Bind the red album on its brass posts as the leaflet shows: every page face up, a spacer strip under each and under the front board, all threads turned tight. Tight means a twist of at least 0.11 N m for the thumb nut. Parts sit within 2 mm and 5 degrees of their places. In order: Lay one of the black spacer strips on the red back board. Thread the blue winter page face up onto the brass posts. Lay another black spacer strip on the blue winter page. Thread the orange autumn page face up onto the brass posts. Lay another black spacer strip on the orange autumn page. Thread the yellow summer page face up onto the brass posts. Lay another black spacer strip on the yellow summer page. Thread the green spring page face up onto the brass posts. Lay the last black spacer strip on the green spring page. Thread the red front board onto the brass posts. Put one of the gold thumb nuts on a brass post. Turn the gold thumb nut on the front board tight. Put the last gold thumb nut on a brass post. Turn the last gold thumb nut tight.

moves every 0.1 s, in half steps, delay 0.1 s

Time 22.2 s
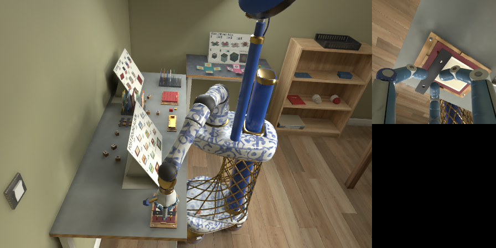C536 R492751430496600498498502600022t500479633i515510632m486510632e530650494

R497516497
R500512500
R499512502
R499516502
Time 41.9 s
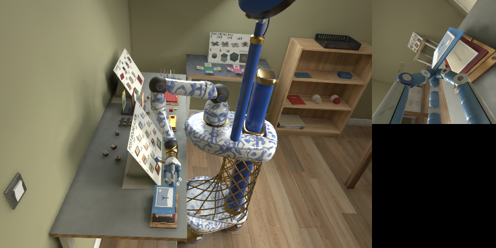C536 R502746465510517402499598517000t500493646i506505646m495505647e476660551

hold
R501502492
R503506484
R502510486
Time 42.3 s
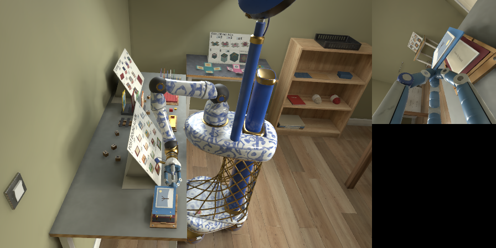C536 R502746464510517402499598517000t500493646i506505646m495505647e476660551

R499512493
R499510497
R500510500
R502512501502498501500
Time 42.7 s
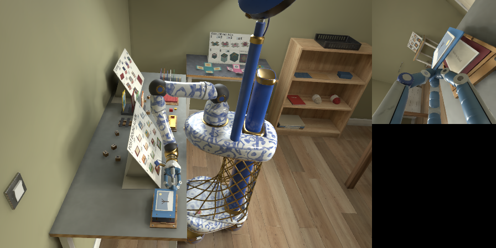C536 R502749462510517402499598517000t500493646i506505646m495505647e476663549

R500514500504498500500
R500516500504500500500
R501518498504502500500
R501516498506500501500
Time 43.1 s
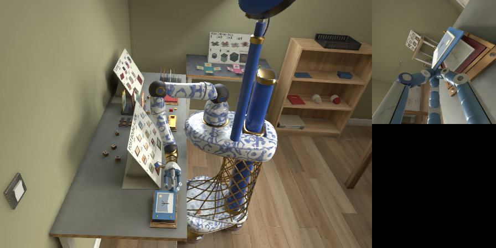C536 R502752462511519402499598519000t500493646i506505646m495505647e476665548

R500512500506500501500
R500506500
hold
R500500500
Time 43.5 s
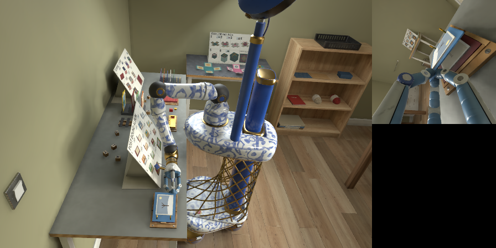C536 R502755462510523403499597523000t500493646i506505646m495505647e476665547

hold
hold
R500504500504500500500
R501508503509500500500
R501512503511500500500
